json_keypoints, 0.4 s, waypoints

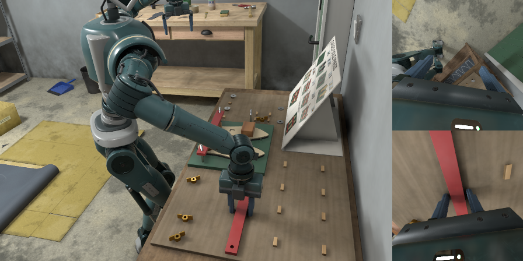R 210 -612 23, 0 0 -100, 80 -59 0, 42. L 347 322 286, 0 1 -100, 99 -12 -1, 110. Base. Camera -94 -1243 730, 25 81 -53, 94 -34 -8
{"right": {"points": [210.0, -611.6, 143.5, 184.7, -593.3, 23.5, 234.9, -630.5, 23.5]}, "left": {"points": [347.3, 321.2, 406.4, 411.3, 314.0, 286.1, 282.2, 329.8, 286.8]}, "base": [0.0, 0.0, 0.000]}

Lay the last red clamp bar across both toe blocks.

{"right": {"points": [210.2, -611.6, 141.5, 194.5, -600.6, 21.5, 225.4, -623.4, 21.5]}, "left": {"points": [347.6, 320.9, 406.3, 411.5, 313.8, 285.9, 282.5, 329.6, 286.7]}, "base": [-0.2, 0.0, 0.000]}
